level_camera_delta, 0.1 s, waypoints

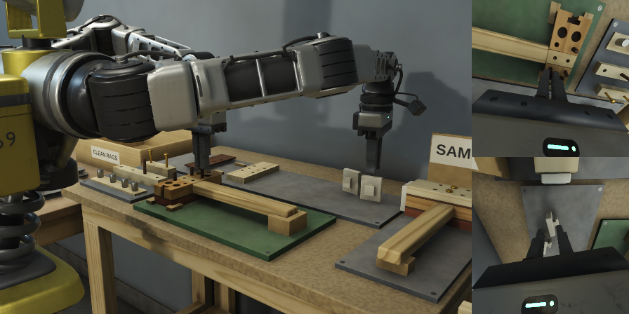R 293 272 948, 0 100 0, -49 0 -87, 25. L -78 270 978, 0 100 0, -75 0 67, 6. Base. Camera 1220, 0 26 97, 100 1 0

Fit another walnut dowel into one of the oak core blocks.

R499500500500499500500 L500510500499500499494 B500500500
